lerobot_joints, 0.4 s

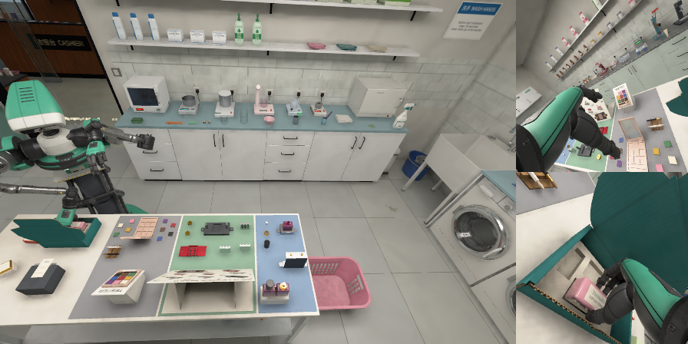R joints 108 15 -122 103 70 -91 113, 455 -86 914, -15 -27 -95, 87 -49 0, 36, tips 17 -1 124, 23 50 123, 3 50 120, -10 40 66, -22 39 60. L joints 75 53 -30 124 57 -91 40, 491 189 1271, 42 -7 -91, -89 16 -42, 96, tips 15 12 123, 23 -106 124, 6 -106 125, -10 -40 66, -21 -39 60. Torso joints 289. Base. Camera 1561 389 2032, -59 43 -69, 55 83 5
{"right_j1.pos": 108.2, "right_j2.pos": 15.4, "right_j3.pos": -121.6, "right_j4.pos": 103.1, "right_j5.pos": 69.7, "right_j6.pos": -90.9, "right_j7.pos": 112.9, "right_grip.pos": 38, "right_thumb_x.pos": 16.9, "right_thumb_y.pos": -1.3, "right_thumb_z.pos": 124.2, "right_index_x.pos": 22.6, "right_index_y.pos": 50.1, "right_index_z.pos": 122.5, "right_middle_x.pos": 2.6, "right_middle_y.pos": 49.7, "right_middle_z.pos": 120.4, "right_ring_x.pos": -9.9, "right_ring_y.pos": 39.8, "right_ring_z.pos": 66.3, "right_little_x.pos": -21.6, "right_little_y.pos": 39.4, "right_little_z.pos": 59.8, "left_j1.pos": 75.4, "left_j2.pos": 53.1, "left_j3.pos": -29.7, "left_j4.pos": 123.8, "left_j5.pos": 56.7, "left_j6.pos": -90.8, "left_j7.pos": 39.9, "left_grip.pos": 100, "left_thumb_x.pos": 15.2, "left_thumb_y.pos": 12.3, "left_thumb_z.pos": 123.0, "left_index_x.pos": 23.2, "left_index_y.pos": -105.6, "left_index_z.pos": 124.3, "left_middle_x.pos": 6.2, "left_middle_y.pos": -106.2, "left_middle_z.pos": 125.3, "left_ring_x.pos": -10.1, "left_ring_y.pos": -40.1, "left_ring_z.pos": 66.0, "left_little_x.pos": -21.4, "left_little_y.pos": -38.9, "left_little_z.pos": 60.2, "t1.pos": 289.2, "forward.pos": 0.0, "left.pos": 0.0, "turn_left.pos": 0.0}

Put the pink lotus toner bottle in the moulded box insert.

{"right_j1.pos": 107.4, "right_j2.pos": 15.1, "right_j3.pos": -121.9, "right_j4.pos": 102.5, "right_j5.pos": 69.2, "right_j6.pos": -90.7, "right_j7.pos": 113.0, "right_grip.pos": 22, "right_thumb_x.pos": 14.5, "right_thumb_y.pos": 26.2, "right_thumb_z.pos": 123.2, "right_index_x.pos": 19.9, "right_index_y.pos": 39.2, "right_index_z.pos": 117.2, "right_middle_x.pos": 5.3, "right_middle_y.pos": 39.7, "right_middle_z.pos": 114.1, "right_ring_x.pos": -10.2, "right_ring_y.pos": 40.1, "right_ring_z.pos": 65.8, "right_little_x.pos": -21.4, "right_little_y.pos": 39.4, "right_little_z.pos": 59.8, "left_j1.pos": 75.4, "left_j2.pos": 53.1, "left_j3.pos": -29.7, "left_j4.pos": 123.8, "left_j5.pos": 56.7, "left_j6.pos": -90.8, "left_j7.pos": 39.9, "left_grip.pos": 100, "left_thumb_x.pos": 15.1, "left_thumb_y.pos": 12.0, "left_thumb_z.pos": 123.1, "left_index_x.pos": 23.1, "left_index_y.pos": -105.7, "left_index_z.pos": 124.2, "left_middle_x.pos": 6.2, "left_middle_y.pos": -106.2, "left_middle_z.pos": 125.3, "left_ring_x.pos": -9.5, "left_ring_y.pos": -40.2, "left_ring_z.pos": 66.0, "left_little_x.pos": -21.2, "left_little_y.pos": -38.8, "left_little_z.pos": 60.0, "t1.pos": 289.2, "forward.pos": -0.1, "left.pos": 0.1, "turn_left.pos": 0.0}
